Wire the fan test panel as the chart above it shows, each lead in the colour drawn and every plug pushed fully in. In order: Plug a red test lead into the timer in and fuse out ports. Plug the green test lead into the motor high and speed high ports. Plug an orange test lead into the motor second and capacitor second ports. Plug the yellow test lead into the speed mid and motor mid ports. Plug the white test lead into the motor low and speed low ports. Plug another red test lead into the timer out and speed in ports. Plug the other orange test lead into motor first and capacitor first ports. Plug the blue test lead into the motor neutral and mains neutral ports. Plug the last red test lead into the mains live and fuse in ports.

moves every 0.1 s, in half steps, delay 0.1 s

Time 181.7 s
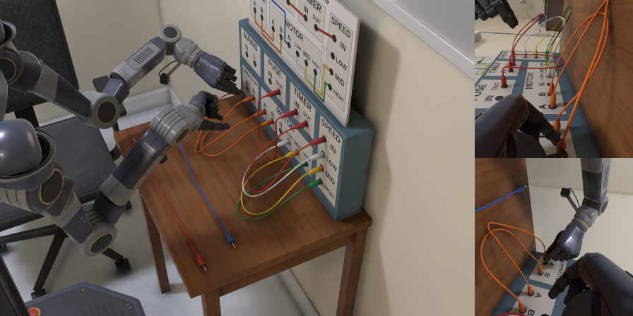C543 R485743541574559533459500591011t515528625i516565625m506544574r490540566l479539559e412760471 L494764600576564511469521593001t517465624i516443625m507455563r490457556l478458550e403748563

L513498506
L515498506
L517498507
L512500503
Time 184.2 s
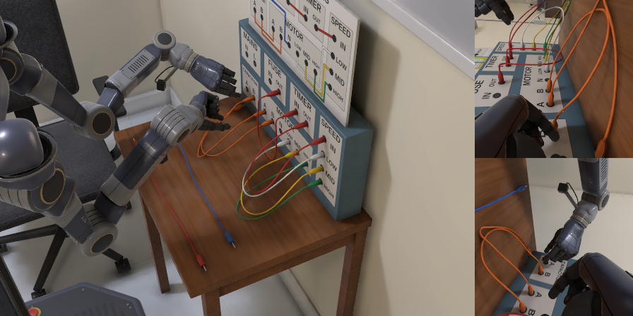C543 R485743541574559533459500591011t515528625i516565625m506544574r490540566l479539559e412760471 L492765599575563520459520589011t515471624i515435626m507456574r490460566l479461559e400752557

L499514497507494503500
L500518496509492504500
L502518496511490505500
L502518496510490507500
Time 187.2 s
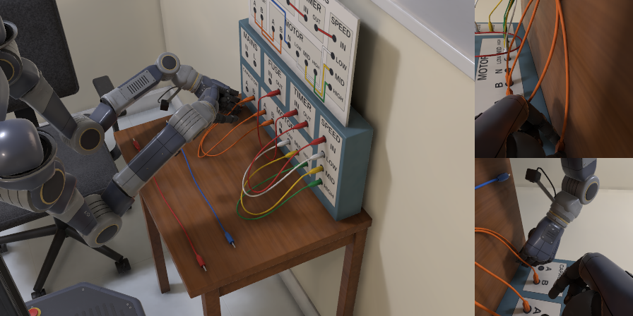C543 R491749557569560539459488591011t515528625i516565625m506544574r490540566l479539559e414757476 L493778599564564543444500583001t515465624i516443626m507456569r490460561l479461556e393758550

R507508525507500503500 L486468496489510495500t501494499i501507498m500500497r500499497l500500498
R506508522506500502500 L488470497487512494500m500500497l500499498
R506508520506500502500 L488472497487512494500t501493498
R505506518 L488472497487512494500r500498499
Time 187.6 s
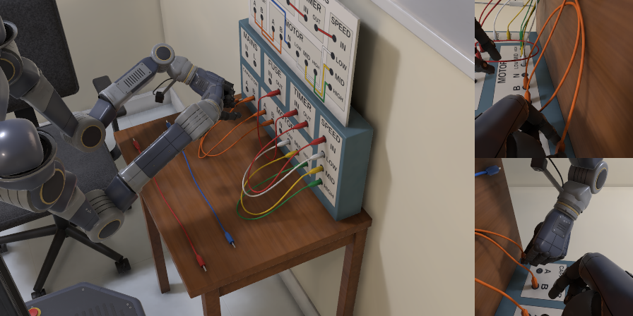C543 R493752564568560542460482590011t515528625i516565625m506544574r490540566l479539559e416756478 L490771598569565532451509587002t515466625i516443626m507456565r490459558l479460553e394756553

R505504513504500502500 L486472496486512496500
R503502508 L488476497486512496500
R501502503 L491480496491510496500
L495488496494506498500
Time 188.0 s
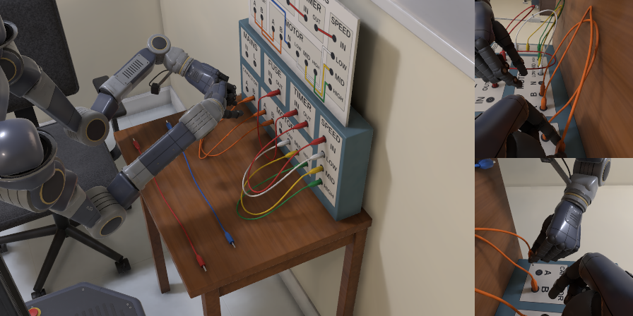C543 R494753567567560544460480589011t515528625i516565625m506544574r490540566l479539559e417755479 L488766598573565521458518589002t515466624i516442626m507456564r490458557l479460552e396755555

R498498499
hold
hold
L508494497t501492498i501509497m500500501
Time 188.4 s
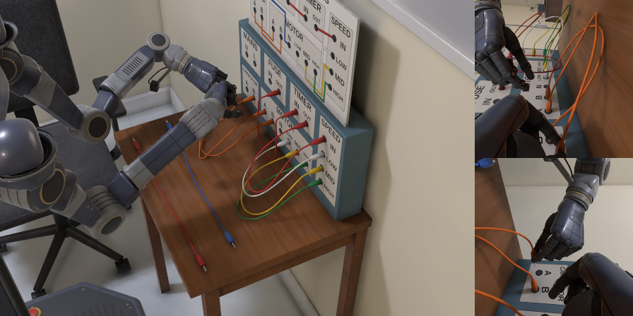C543 R494753567567560544460479589011t515528625i516565625m506544574r490540566l479539559e417755479 L488765597574565517461521590002t515466624i516442626m507456564r490458557l479460552e397754556

L516490498t501491498i501510497m499500500l500499499
L519488497m500499499r499500499
L514490497
L508494497t501490497m500500498
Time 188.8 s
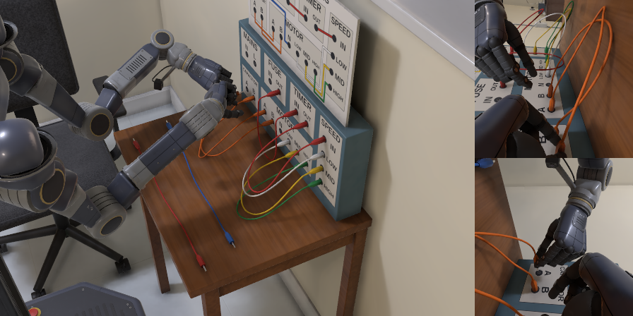C543 R494753567567560544460479589011t515528625i516565625m506544574r490540566l479539559e417755479 L491763597574565517461521590002t515466625i516443626m507455564r490458557l478459552e399753557

hold
hold
L498498499
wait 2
L498498499
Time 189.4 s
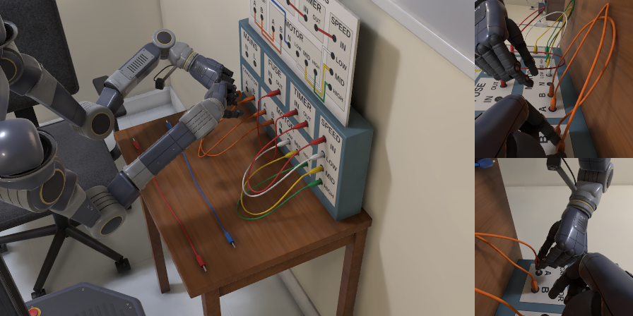C543 R494753567567560544460479589011t515528625i516565625m506544574r490540566l479539559e417755479 L492763597574565517461521590001t514465624i516443626m506455563r490458557l478459551e399753558

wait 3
L503500503500496500500
L505502509501494498500
L507502509
L506500507
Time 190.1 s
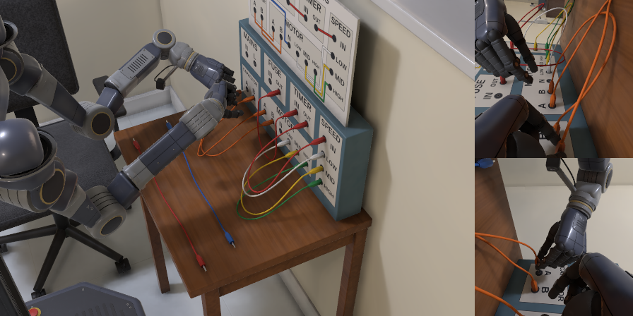C543 R494753567567560544460479589011t515528625i516565625m506544574r490540566l479539559e417755479 L492764599574564519459521589001t514465624i516443626m506455563r490458557l478459551e399752558

L505498504
L503498503
L504498502
L504498500
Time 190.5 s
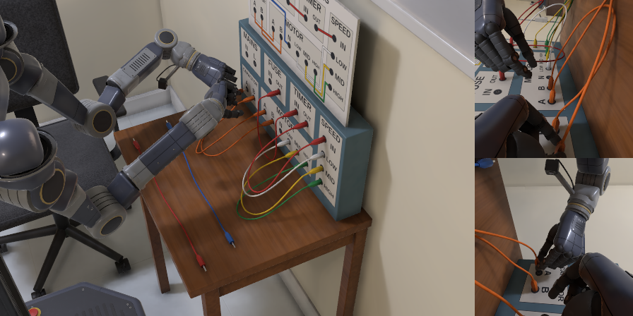C543 R494753567567560544460479589011t515528625i516565625m506544574r490540566l479539559e417755479 L494764600574564519459521589001t514465624i516443626m506455563r490458557l478459551e400751559

Lt502490497i502511496r500499499
L504498500t502488496i502513495
L504498500t502486495i502515494
L504498500t503483494i503516494
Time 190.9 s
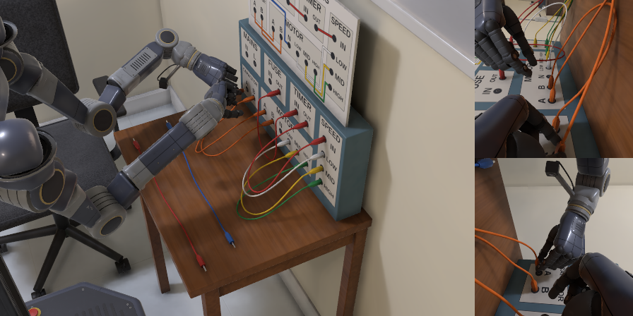C543 R494753567567560544460479589011t515528625i516565625m506544574r490540566l479539559e417755479 L494764600574564519459521589001t514466624i516444625m506455563r490457556l478459551e401751559

Lt503481493i503517493
Lt503479493i504519492
hold
Lt502480493
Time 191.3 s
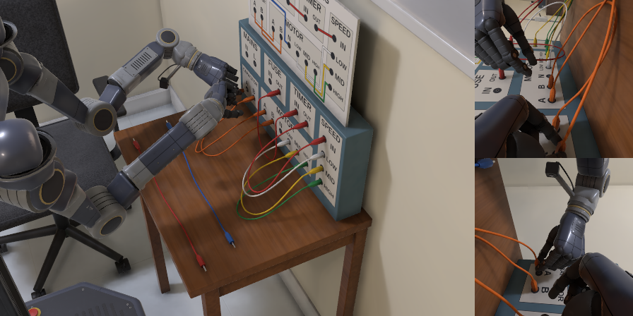C543 R494753567567560544460479589011t515528625i516565625m506544574r490540566l479539559e417755479 L495764601574564520458521588000t515464624i525445626m506455563r490457556l478459551e401751559

Lt503482493i491518491
Lt507482493i491518491
hold
Lt511482493i497519491
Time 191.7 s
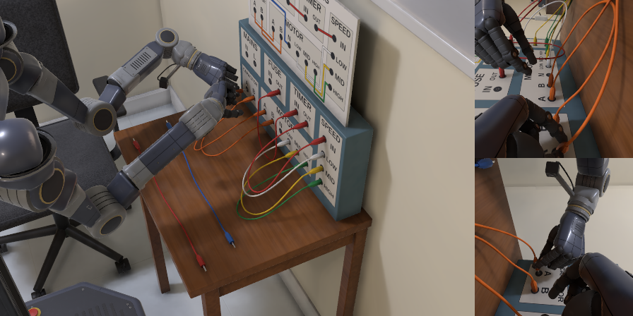C543 R494753568567560544460480589011t515528625i516565625m506544574r490540566l479539559e417755479 L494764601574564520458521588000t513461623i520448624m506455563r490457556l478459551e401751559

Lt503486494i501512494m500499500
L499496497
Lt502500502i499498502m500501512r500503510l501502508
hold
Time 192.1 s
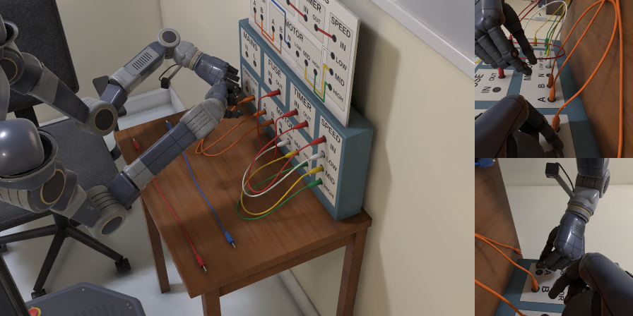C543 R494753567567560544460479589011t515528625i516565625m506544574r490540566l479539559e417755479 L495764601574564519459521589000t512459622i517451623m506455562r490457556l478459551e401751559

Lt503499502
Lt503498500i500501500
L489498500t502499499i500500499
L470498504501498503500t502504500i499495500
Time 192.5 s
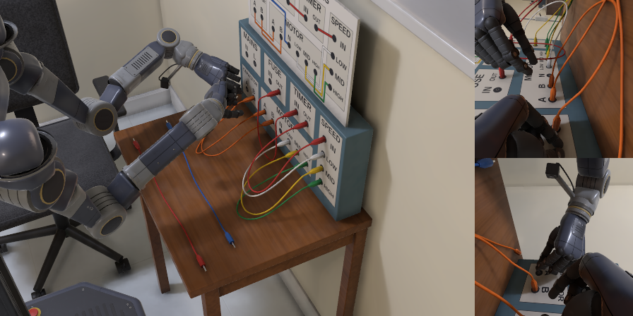C543 R494753567567560544460479589011t515528625i516565625m506544574r490540566l479539559e417755479 L495764601574564519459521589000t513460625i517448626m506456574r490460566l479461559e401751559

L466500507503492503500t501510500i498489500
L481500505503486503500t501511500i498488500
L494500499502484505500
L498500499504484506500e500506480
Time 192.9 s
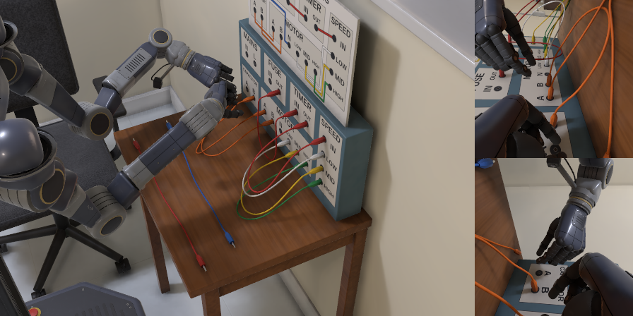C543 R494753567567560544460480589011t515528625i516565625m506544574r490540566l479539559e417755479 L490764602571566526452519586007t515469624i515437625m506456574r490460566l479461559e397754557

L500500500504482506500
L498500499502482505500
L497500501502482505500
L497500501504482506500
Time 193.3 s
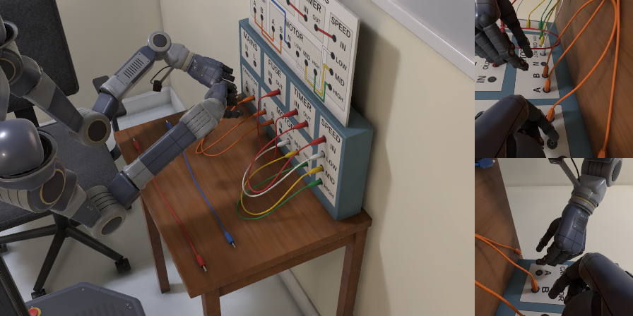C543 R494753567567560544460479589011t515528625i516565625m506544574r490540566l479539559e417755479 L489764603565568535441515580011t515471624i515435625m506456574r490460566l479461559e397755553

L497500501504484506500
L497498501504484506500
L498500499502482505500
L498500499502482505500
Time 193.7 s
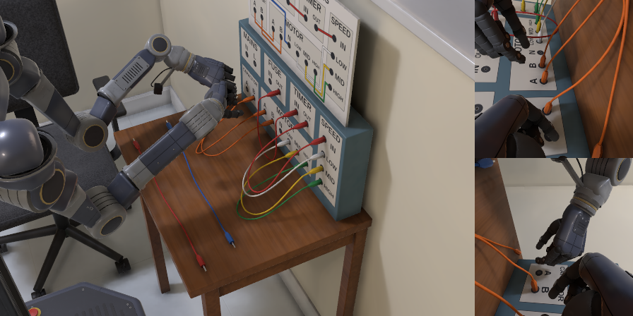C543 R494753567567560544460479589011t515528625i516565625m506544574r490540566l479539559e417755479 L489765604556570544431510572011t515471624i515435625m506456574r490460566l479461559e395756551

L497500501504482506500
L499500502504484506500
L499500502504484506500
L497500501504482506500
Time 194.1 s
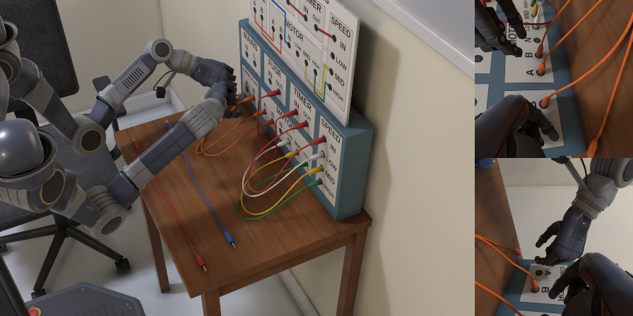C543 R494753567567560544460479589011t515528625i516565625m506544574r490540566l479539559e417755479 L488765605546571553422506562011t515471624i515435625m506456574r490460566l479461559e395757548

L497500501502482505500
L497500501502484505500
L500500500503490503500
hold
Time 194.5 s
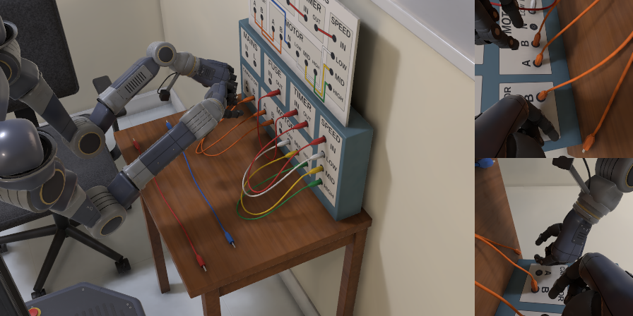C543 R494753567567560544460479589011t515528625i516565625m506544574r490540566l479539559e417755479 L488766606535572560414501550011t515471624i515435625m506456574r490460566l479461559e395757546

L499498497
hold
hold
L503520499506498496500
L506542501511498494500
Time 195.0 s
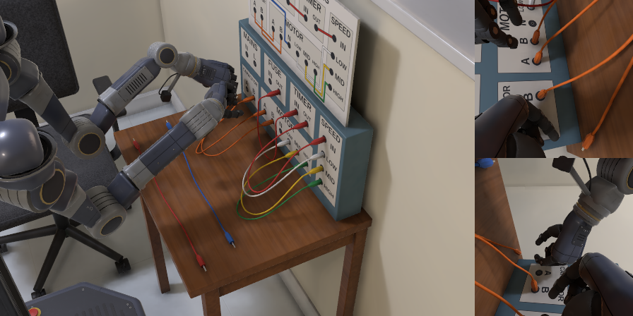C543 R494753567567560544460479589011t515528625i516565625m506544574r490540566l479539559e417755479 L488766606535572560413500550011t515471624i515435625m506456574r490460566l479461559e395757546

L506552501513498495500
L506546501511498494500
L504538500
L501530498
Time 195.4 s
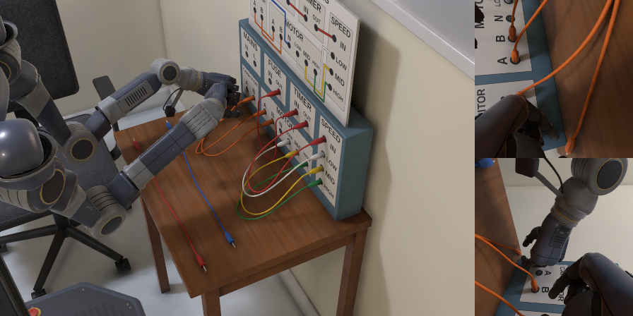C543 R494753567567560544460479589011t515528625i516565625m506544574r490540566l479539559e417755479 L489776607536565567412500548011t515471624i515435625m506456574r490460566l479461559e389760544

L498516499501500498500
hold
hold
Li500499501
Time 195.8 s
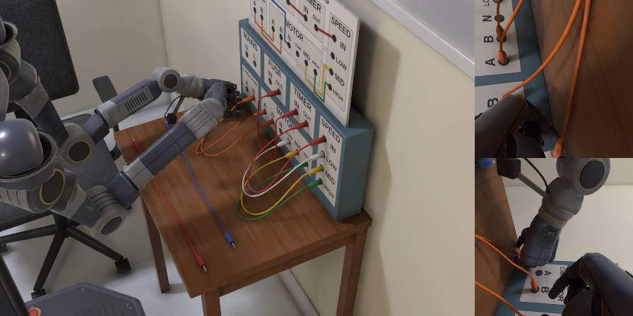C543 R494753567567560544460479589011t515528625i516565625m506544574r490540566l479539559e417755479 L490780607537564567412500548011t514471624i515435625m506456574r490460566l479461559e388761544

Lt501497501i500502501
Lt501496500i501504500
L498500499t501495500i501506500
Lt501494500i501507500
Li501507500
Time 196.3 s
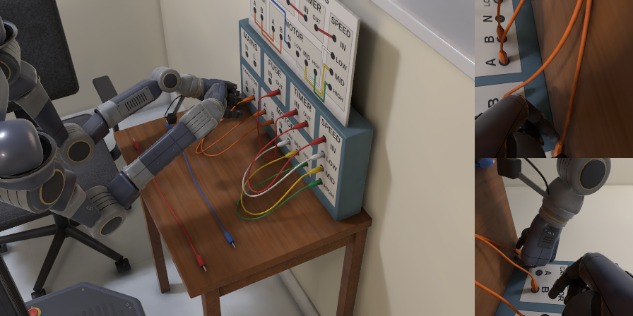C543 R494753567567560544460479589011t515528625i516565625m506544574r490540566l479539559e417755479 L490779607537564567412501548004t515467624i515439626m506456574r490460566l479461559e388761544

Lt500495500i501508499
Lt500498499i501506498
Lt501493498i502510497m500500498r500500499l500500499
Lt501488496i502514495m500500497r500500497l500500497
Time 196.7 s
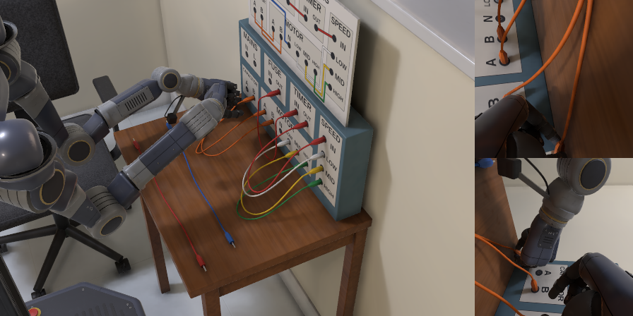C543 R494753567567560544460479589011t515528625i516565625m506544574r490540566l479539559e417755479 L490779607537564567412501548002t515466625i516441626m506456574r490460566l479461559e388761544

Lt502486495i503515495m500500497
Lt502485495m500500497r500500497
Lt502486496m500500497r500500497l501499498
L496500498t501487496i502516495m500500497l501499498
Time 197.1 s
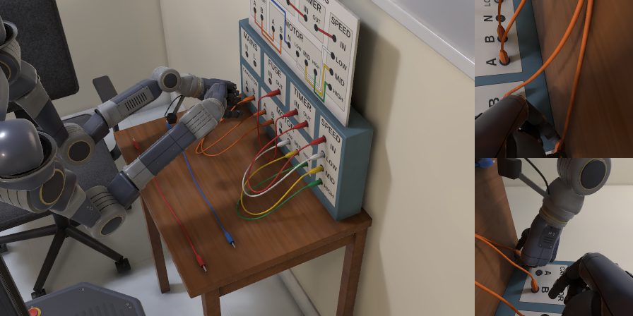C543 R494753567567560544460479589011t515528625i516565625m506544574r490540566l479539559e417755479 L490779607537564567412501548000t515464624i516442626m506456570r490460562l479461556e388761544

L493488497499502502500m500500497r500500497l501499498
L490476493499504502500i502516494m500500497r500499497l500500498
L491472492499510497500t501491497i502511496m500500497l500500498
L493480491495516496500t500494498i501508497m500500497r500499498l500500498
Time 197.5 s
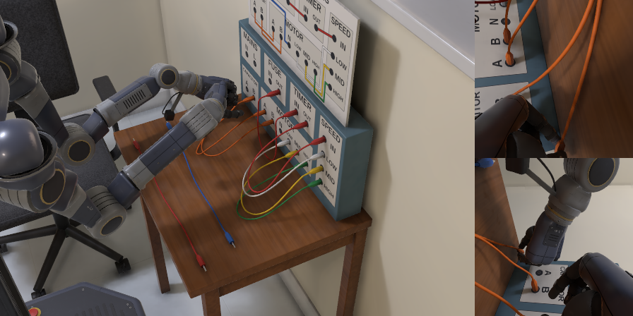C543 R494753567567560544460479589011t515528625i516565625m506544574r490540566l479539559e417755479 L489776606540564565414501552001t515465625i516442626m507456566r490459559l479460553e387761544

L495484491495518496500t501493498r500499499l500499499
L497484492495520496500i501507498m500499500
L496488489494520498500m500500501l500500501
L496488489494518498500
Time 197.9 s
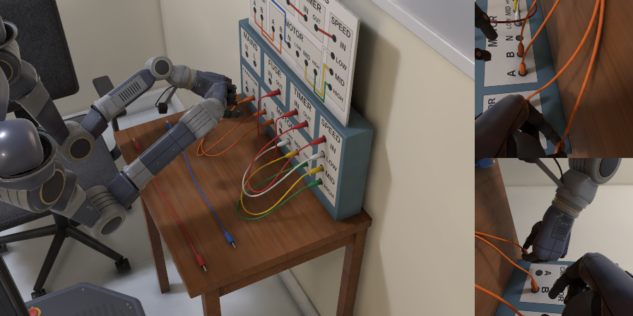C543 R494753567567560544460479589011t515528625i516565625m506544574r490540566l479539559e417755479 L488773604551566556423505563002t515465625i516442626m507455565r490458558l478459552e388760547

L495488491495518496500
L497486492495520496500
L497486492495520496500
L498488490495520496500
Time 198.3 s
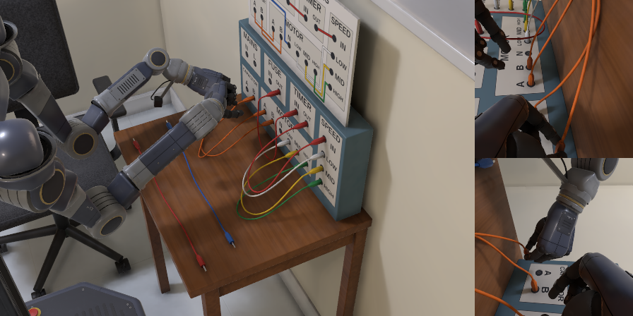C543 R494753567567560544460479589011t515528625i516565625m506544574r490540566l479539559e417755479 L488770602560566545433510574001t515465625i516442626m507456565r490458558l478459553e389760550

L495490491494518498500
L495486491494518498500
L497486492494520498500e519488512
L498488490495520496500e520488513
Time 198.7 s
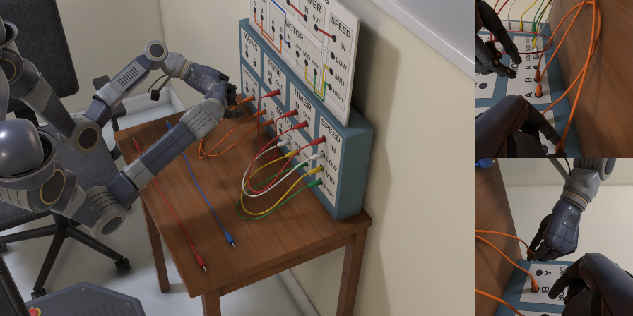C543 R494753567567560544460479589011t515528625i516565625m506544574r490540566l479539559e417755479 L488768600567566535443514581001t515465625i516442626m507456565r490458558l478459553e391758552

L498488490493518495500
L497488492494518498500
L497488492494518498500
L497490492496514498500
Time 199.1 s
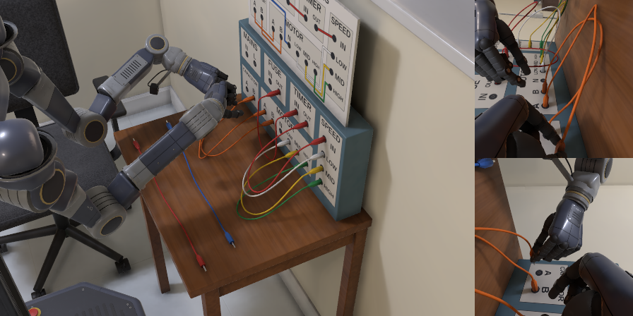C543 R494753567567560544460479589011t515528625i516565625m506544574r490540566l479539559e417755479 L487766598573565521458520588001t515465625i516442626m507456565r490458558l478459553e395755556

L498494495498508499500
hold
hold
L514490497
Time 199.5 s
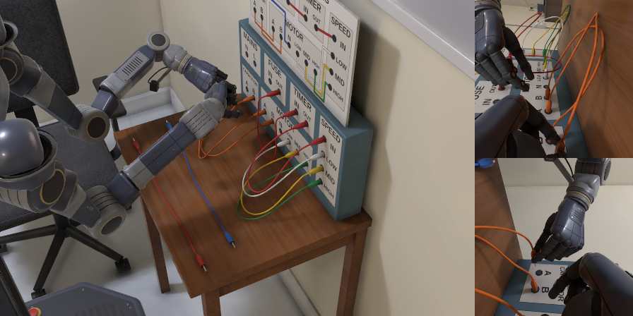C543 R494753567567560544460479589011t515528625i516565625m506544574r490540566l479539559e417755479 L487765597574565517461521590001t515465625i516442626m507456565r490458558l478459553e396755557

L527484499
L520488498
hold
hold
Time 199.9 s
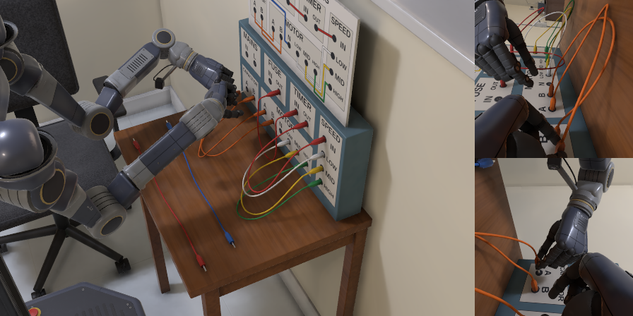C543 R494753567567560544460479589011t515528625i516565625m506544574r490540566l479539559e417755479 L491763597574565517461521590001t515465625i516442626m507456565r490458558l478459553e398753558

hold
L502498501500490500500
L507500503500482500500
L508500506500486500500
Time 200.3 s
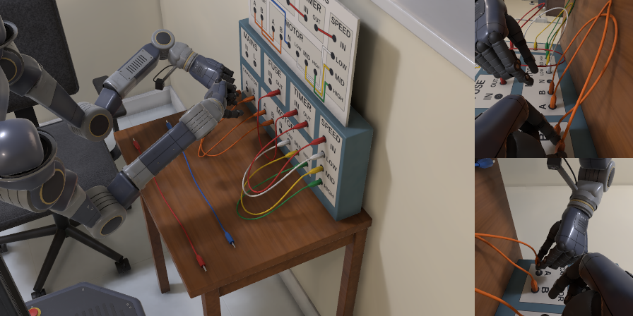C543 R494753567567560544460480589011t515528625i516565625m506544574r490540566l479539559e417755479 L492763598573565522455521587001t515465625i516442626m507456565r490458558l478459553e398754557

L506500507
L505500504
L503498503
L502498501
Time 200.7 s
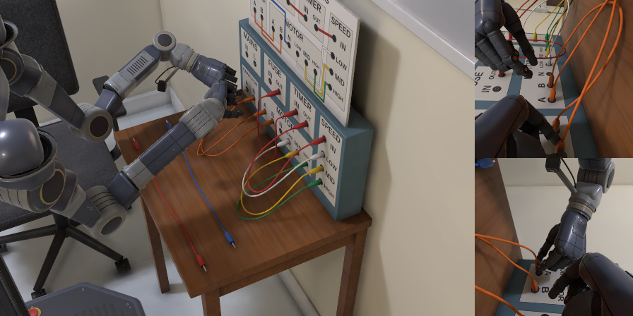C543 R494753567567560544460479589011t515528625i516565625m506544574r490540566l479539559e417755479 L494764600572565524453521586001t515465625i516442626m507456565r490458558l478459553e398753557

L503498499
hold
hold
hold
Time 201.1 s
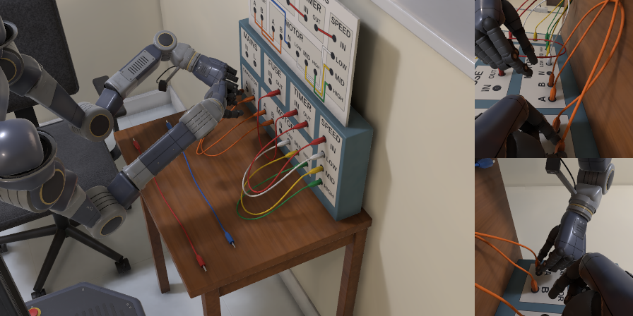C543 R494753567567560544460479589011t515528625i516565625m506544574r490540566l479539559e417755479 L494764600572565524453521586001t515465625i516442626m507456565r490458558l478459553e399753557

L501498498
L503498499
L504498500
Lt500492498i501508498r500500501
L504498502t500491497i502510497r500499500
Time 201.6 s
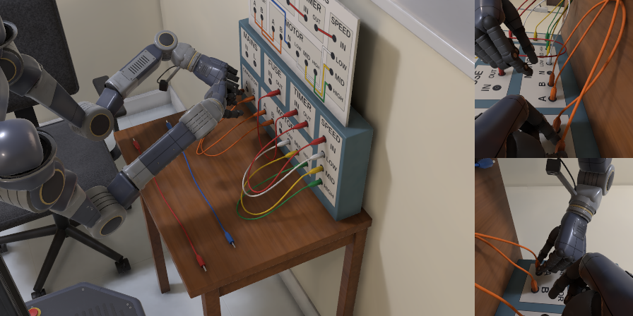C543 R494753567567560544460479589011t515528625i516565625m506544574r490540566l479539559e417755479 L494763600572565524453521586001t516465625i516442626m507456565r490458558l478459553e399753557

Lt500489497i502511496m500500499r500499499l500499499
Lt500488496i502512495m500499498
Lt500487496i502513495r500499498l500499498
Lt500486495i502514495
